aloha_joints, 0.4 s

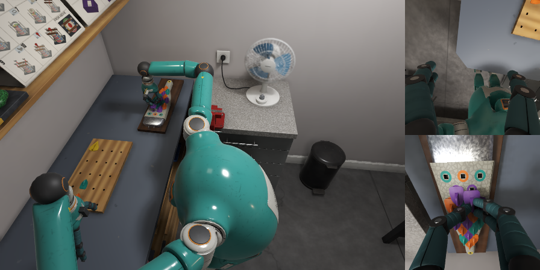R joints 117 127 -99 99 97 -88 4, 325 -626 99, -1 -11 -99, 99 -16 1, 1, tips 0 -9 146, 12 9 147, -12 9 147. L joints 123 72 -54 108 -59 115 -16, 400 189 282, 0 0 -100, 0 -100 0, 126, tips 0 75 145, 12 -74 147, -12 -74 147. Torso joints 412. Base. Camera 53 495 1002, 0 -69 -73, -100 2 -2
[2.151, 1.261, -0.939, 1.881, -1.037, 2.000, -0.285, 1.00, 0.000, 0.075, 0.145, 0.012, -0.074, 0.147, -0.012, -0.074, 0.147, 2.048, 2.213, -1.724, 1.723, 1.695, -1.537, 0.078, 0.01, 0.000, -0.009, 0.146, 0.012, 0.009, 0.147, -0.012, 0.009, 0.147, 0.412, 0.000, 0.000, 0.000]

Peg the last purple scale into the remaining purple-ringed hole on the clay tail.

[2.151, 1.261, -0.939, 1.881, -1.037, 2.000, -0.285, 1.00, 0.000, 0.075, 0.145, 0.012, -0.074, 0.147, -0.012, -0.074, 0.147, 2.028, 2.209, -1.757, 1.735, 1.694, -1.484, 0.095, 0.00, 0.000, -0.004, 0.143, 0.012, 0.005, 0.145, -0.012, 0.005, 0.146, 0.412, 0.000, 0.000, 0.000]
